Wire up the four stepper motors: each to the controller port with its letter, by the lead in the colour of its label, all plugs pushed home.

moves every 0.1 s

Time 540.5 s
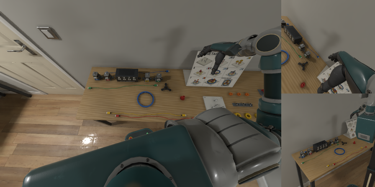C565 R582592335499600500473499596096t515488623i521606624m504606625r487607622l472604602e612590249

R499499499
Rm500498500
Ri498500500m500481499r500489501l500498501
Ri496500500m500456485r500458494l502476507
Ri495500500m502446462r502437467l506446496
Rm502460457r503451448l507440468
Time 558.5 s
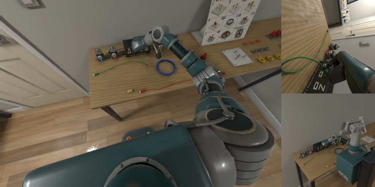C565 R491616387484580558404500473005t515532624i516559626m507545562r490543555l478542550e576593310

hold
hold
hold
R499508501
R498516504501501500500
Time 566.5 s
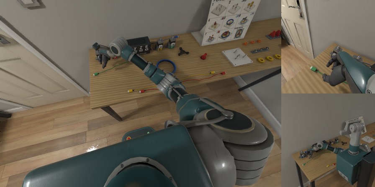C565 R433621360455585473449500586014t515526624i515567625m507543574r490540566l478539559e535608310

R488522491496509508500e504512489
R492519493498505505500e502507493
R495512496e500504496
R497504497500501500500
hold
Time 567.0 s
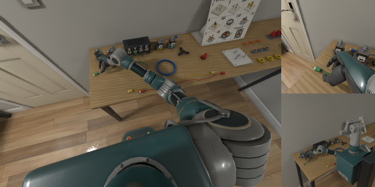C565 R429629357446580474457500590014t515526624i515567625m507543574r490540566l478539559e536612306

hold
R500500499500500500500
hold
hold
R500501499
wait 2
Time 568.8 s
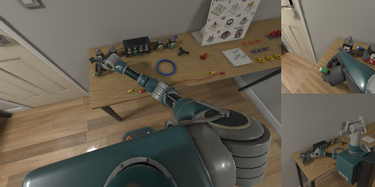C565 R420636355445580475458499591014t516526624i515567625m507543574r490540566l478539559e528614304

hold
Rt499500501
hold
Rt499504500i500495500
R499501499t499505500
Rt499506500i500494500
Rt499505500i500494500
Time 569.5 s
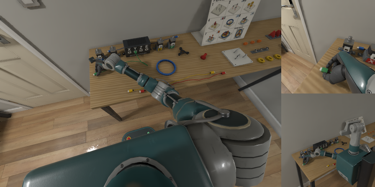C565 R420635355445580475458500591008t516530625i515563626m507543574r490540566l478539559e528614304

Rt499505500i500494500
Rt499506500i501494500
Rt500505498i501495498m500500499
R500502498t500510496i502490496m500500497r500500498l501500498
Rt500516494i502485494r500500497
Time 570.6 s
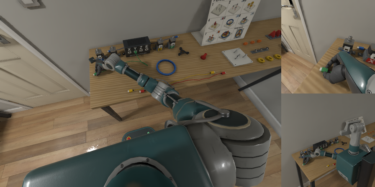C565 R420636355445580475458500591003t516533624i517559626m507543568r490540560l479540555e528614304

R500499499t501518494i502483493m500500497l500501498
R501490500500501500500t501519493i502482492m500500497r500501497l500501498
R502478501500502500500t501516495i502484494m500501497l500501498
R504461501500505500500t501511497i501490497
R505450501500509500500t501509498i501492498r499501499l500501499
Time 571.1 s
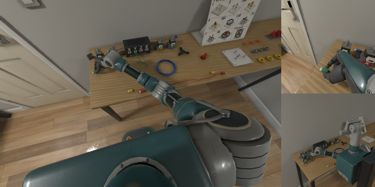C565 R421628355444580476461500592003t516533624i516559626m507544563r491541557l478541552e529613305

R507443502501512500500t501510497i501490496m500501499e501483517
R508442502500513499500t501512497i502488496r499502499e502477523
R513442505500514499500t501514496i502486495e502475523
R518444507500515500500t502516495i503484494e505472524
R526449511500515500500t502517494i503482493e510473522
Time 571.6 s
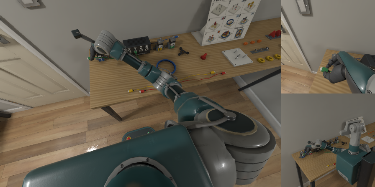C565 R427599358440580490484500599004t516534624i516559626m507545562r490543556l478542551e530602315

R533455514500515499500t502519493i503481492e511478517
R540462516500516499500e513484511
R544468518500516499500e517488508
R548476519500516500500e521491506
R550481520500517500500
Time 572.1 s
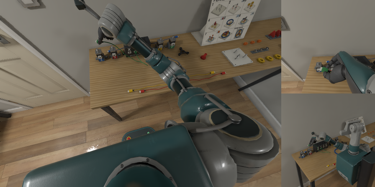C565 R448581367440580507512500599003t516534624i516559625m507545562r490543556l478542551e538594320

R553486519500517499500
R554489518500517499500
R555495515500517499500
R555499513500518499500e530499495
R555504511500518499500e532501493
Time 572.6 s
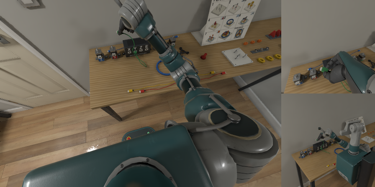C565 R476577377445580525541500591003t516534624i516559625m507545562r490543556l478542551e551593320

R556506510500517499500e532503490
R556510508500517499500t501513496i502486496e532506487
R555511507501517499500t501508498i501491498e531505485
R555513507500518499500e529505485
R555513507500517500500i502490497e529504484
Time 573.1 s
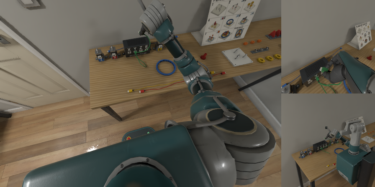C565 R501581382454580539564499577004t516533624i515560626m507545562r490543556l478542551e567596313

R555513507500517500500e529503483
R555513507500516499500e528501483
R555512507500516499500e526500483
R555512508500516499500e524500483
R555513508501516500500e523499483
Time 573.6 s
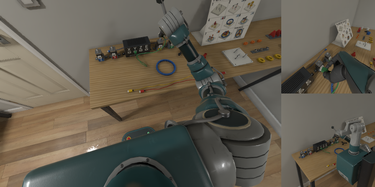C565 R533589388468580551585500553004t516533625i516559626m507545562r490543556l478542551e581596305

R554515508501515499500e521499483
R551520510500514499500e517500484
R546527513500514499500e511502487
R537537517500513500500e500511490
R528544519500511500500t501511497i501489496
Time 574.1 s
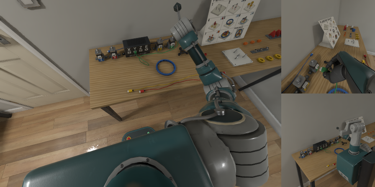C565 R558601395482580557595500530004t516533625i516559626m507545562r490543556l478542551e587598298

R519547520t501513496i502487495
R514546519t501515495i502485494
R510537515501501499500t501517494i503484494
R506526510t501519493i503482493
R502512505t501519493
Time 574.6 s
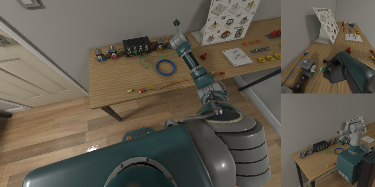C565 R566622404486580558597500524004t517533624i516559625m507545562r490543556l478542551e583603296

Rt501516494i503484494
Rt500510497i502490497
R498499498t500508497i501492497
hold
Ri501491497
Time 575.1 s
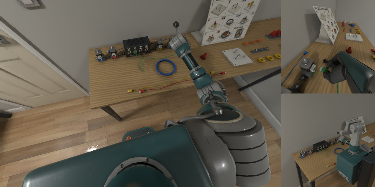C565 R566623405486580559597499524004t517533624i516559625m507545562r490543556l478542551e583604296

Rt500509498
hold
hold
hold
hold
hold
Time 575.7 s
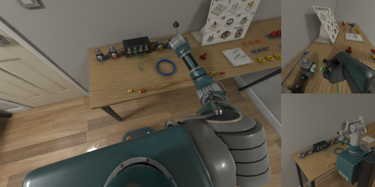C565 R566623405486580559597499524004t517533624i516559625m507545562r490543556l478542551e583604296

hold
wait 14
R499505505500498500500
R499511511501496500500
R497511514501495500500t499508498i501492498m500500501
R497506512501496500500t499509497i501491497
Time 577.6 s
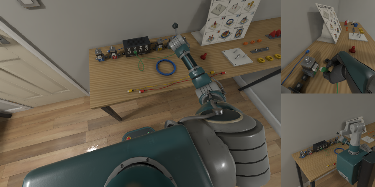C565 R566626408484580558596499528004t517533624i516559625m507545562r490543556l478542551e581604297

R498501507t499508498i501492498
Rr500500501
Rt500507498m500499501l501499501
hold
hold
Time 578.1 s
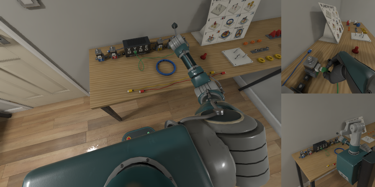C565 R565627411482579558595499530004t516533624i516559626m507545564r490543557l478541552e580604298

hold
hold
R499498499
hold
hold
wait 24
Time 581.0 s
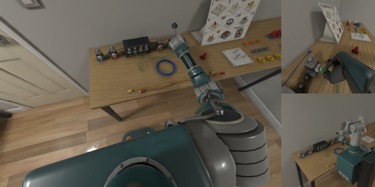C565 R565627411482579558595499530004t516533624i516559626m507544564r490543557l479541552e580604298

hold
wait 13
R499499499499501500500
R499498499497504498500
R498498499494506496500
R497498500
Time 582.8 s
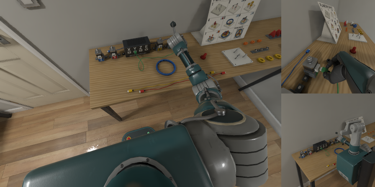C565 R565627411487582556597498526004t516533624i516559626m507544564r490543557l479541552e578603300

R498498501498502499500
R499499502
R498499503
R498499503
R498499503
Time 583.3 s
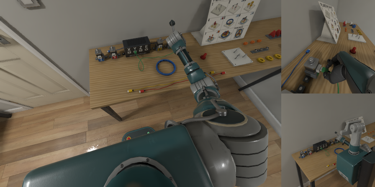C565 R565626413488583554597498524004t515533624i516559626m507544564r490543557l479541552e576603303

Rt502508498i501491497
Rt503510497i502489496
R499499501t504512497i502488496m500501499r500500499l500501499
Rt503513496i502487495e502497502
Rt504515496i503486495
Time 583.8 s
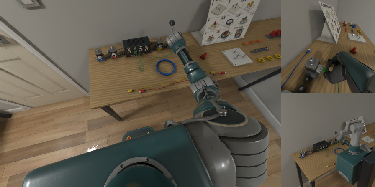C565 R564626413488583554597498524004t515533624i516558625m507545563r490542556l478542551e575602303

Rt504516495i503485494
hold
Rt504522492i503479491
R498499503t505525491i504477490
R497499504
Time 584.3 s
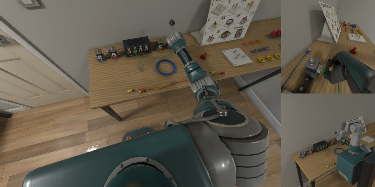C565 R564626413488583554597498524003t515533624i516558625m507545563r490542556l478542551e576602304

R497499506
R497500508
R497499508
R496499508
R497500507t509524491
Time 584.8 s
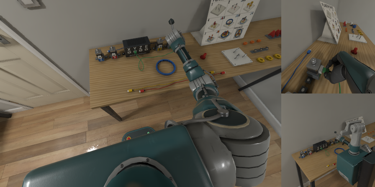C565 R564626416489584554597498524003t513534624i516558625m507545563r490542556l478542551e574601306

R497500507
R497500508t505524490
R498500505
R499501500
R500501497
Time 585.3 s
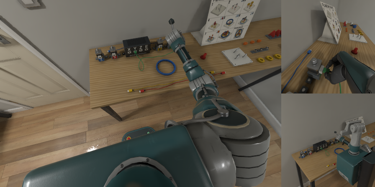C565 R564626416488583554597498524003t511534623i516558625m507545563r490542556l478542551e574601306

hold
R499500499
R498500499
hold
Rt503518494i503481493
R499500498t501506498i501493498
R500500497t500499500i500501500
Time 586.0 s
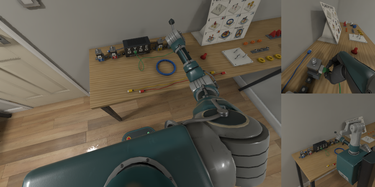C565 R564626415488583554597498524003t512534623i516559626m507545563r490542556l478542551e574602305

Rt500499500
R500499497t500499500i500501500
R501498496t500498500i500502500
R502497495t500495500i499506500m500500502r500499501l500499501
R505493493500499499500t501493500i499506499m500501504r500499504l500500503
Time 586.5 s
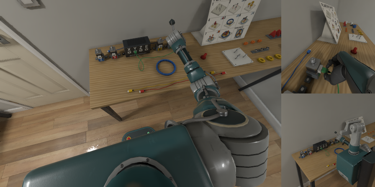C565 R565626413488583554597498524009t512530624i515563626m507545563r490542556l478542551e576602303

R507490490498498499500t502496500m499499505l500499504
R511486485494493498500i500502500m499498507r500499507l501497504
R514484481491489498500r500499505l501498504
R518484478489486496500t501501500m500499504r500499505l501499504
R519486478488485495500t501501501i500499500m500500502r500500502l500500502e530480489
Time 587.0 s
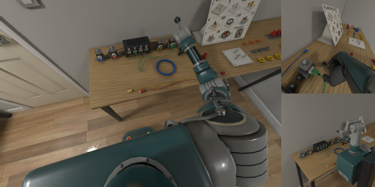C565 R570621407485588545594498535015t514526624i515568626m506543571r490540564l479539557e586598299

R520489479488484495500m500500502l500500502
R520492480488485494500
R520495481488485494500
R520496482489485493500m500501501
R520497482489484492500
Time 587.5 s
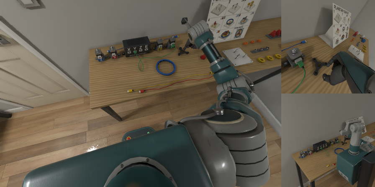C565 R581617395487597520579498561014t515527625i515568625m506543574r490540566l478539560e598588293

R519498482490484491500
R518499483490484491500
R518499483491485491500
R518498483492485490500
R518498482492485490500
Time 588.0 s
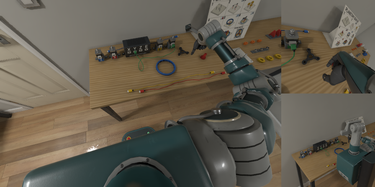C565 R591617386501600502559498581014t515526625i515568625m506544574r490540566l478539560e607579287

R517498482492484489500
R517499482493484489500
R517499482494485488500
R518499482495485488500
R517499482496485488500
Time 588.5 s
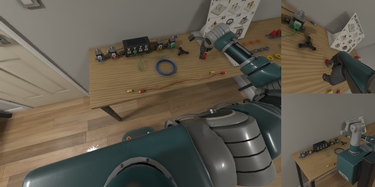C565 R600617378520598493537499593014t515526625i515568625m506544574r490540566l478539560e614567280

R518498481496484488500
R518498480496484487500
R518499480497485487500
R519500479498485487500
R520500479499485487500
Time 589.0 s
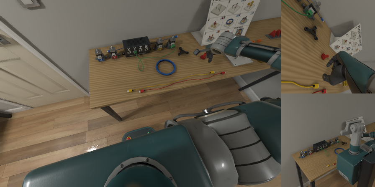C565 R612618368546589497508499600014t515526625i515568625m506544574r490540566l478539560e617540275

R520504478500484487500
R520509477500484488500
R518517479501485488500
R516522482501487489500
R511523486501490492500
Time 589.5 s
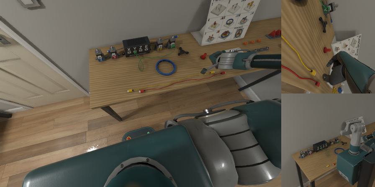C565 R622624359563577512481500598014t515526625i515568625m506544574r490540566l478539560e616529271

R509518490501494495500
R504510494
hold
R499499499
hold
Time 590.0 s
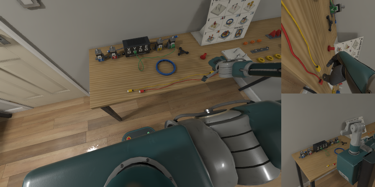C565 R625629357565574516476500597014t515526625i515568625m506544574r490540566l478539560e616531271

hold
R500507500
R500514501499500500500
R499518500
R499515500
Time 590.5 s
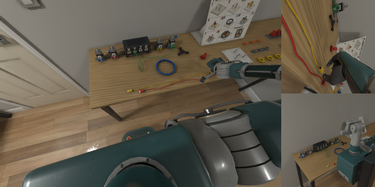C565 R625633358565574516476501597014t515526625i515568625m506544574r490540566l478539560e617535272

R499512499
R499509499
hold
R499501499
hold
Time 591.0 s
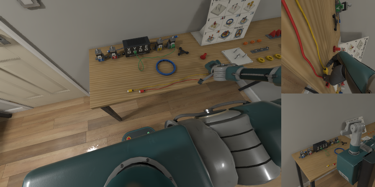C565 R625637358565574516476501597014t514526625i515568625m506544574r490540566l478539560e618539272

hold
R500501499
R500502499
R499499499
R500499499t502500499
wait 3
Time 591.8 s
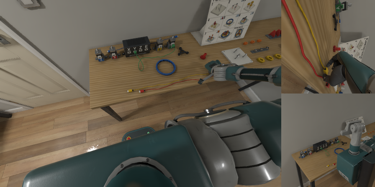C565 R625637358565574516476501597014t515526624i515568625m506544574r490540566l478539560e618539272

hold
Rt502498501i500499500
Rt500503501i500495500
R499499499
Rt500505500i500494500
Rt500505500i500494500
Rt500505500i501494500
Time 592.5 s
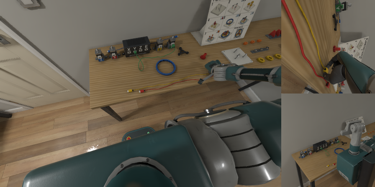C565 R625637358565574516476500597006t515531625i515561626m506544574r490540566l478539560e618539272

Rt500505500i501493500
Rt501504498i501495498
Rt501510497i502489496m500500497r500500498l501500498
Rt501513495i502487494r500500497
Rt501509497i501492497m500500497r500500497l501500497
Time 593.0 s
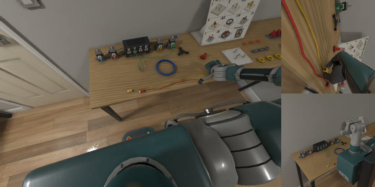C565 R625637358565574516476500597004t515532624i516558625m506544572r490540564l479539558e618539272

Rt501507498i501494498m500500497r500500497
Rm500500497r500500497l500500498
Rm500500497r500500497l500500498
Rm500500497l500500498
hold
Rm500500497r500501498l500501498
hold
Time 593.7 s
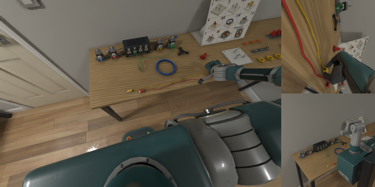C565 R625637358565574516476500597005t515532624i516559625m507544566r490541558l479540553e618539272

hold
hold
R499489500500499500500t501508498i501493498r500501499l500501500
R499478501500497500500t501509498i501492498m500500499l500501499
R499466501501491500500
R499461500500485500500i501491497m500501498r499501499l500501499
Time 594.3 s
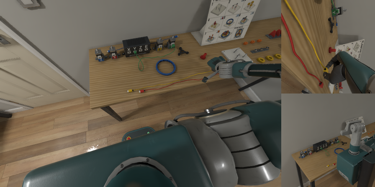C565 R625628358564574521468500595004t515532624i516559626m507544564r490542557l478541552e617532271

R499459500500481500500i501490496
R499461501500479500500t501509497
R498463504500479501500t502512496i502489496r500501499
R497465507499479501500t502514496i502487496
R493470511499480500500t502515495i503485495
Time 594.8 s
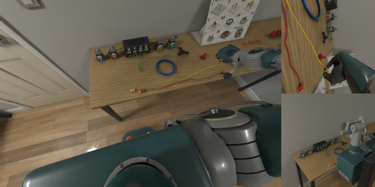C565 R623609362552574542436500577004t515533624i516559626m507545563r490543556l478542551e615520261

R490474515500480500500t502517495i503483494
R487479520500479501500t502518494i503481493
R487483523500479501500
R486489525500479500500i503482492
R484493526500479500500
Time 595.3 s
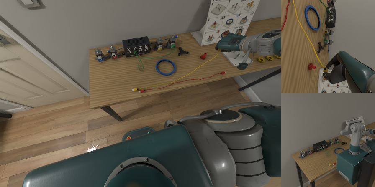C565 R616601373534574558413501549004t515533624i516558625m507545563r490543556l478542551e617526261

R482495526500479501500
R481496525500480501500
R479496524501480501500
R477497522501479500500
R475498520500479500500
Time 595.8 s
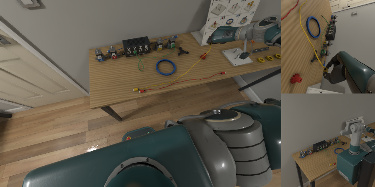C565 R605599386510574567401500515004t515533624i516558625m507545563r490543556l478542551e618543272

R472498517499480500500
R468498514499480501500e484546532
R463498510500480501500e483532532
R457498506500482500500t502516495i503485495e484522527
R452499502500485500500t501510497i501491497l500500499
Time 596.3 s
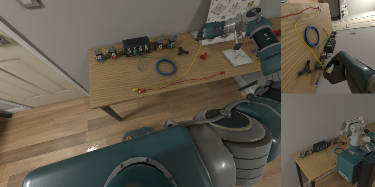C565 R586598392487574566402500481004t515533624i516559625m507545563r490543556l478542551e612563286

R446499499500491500500t501508498i501492498
R442500498
R439500497
R440502498500500500500t501510497i502489496
R443509504t501508498i501491497
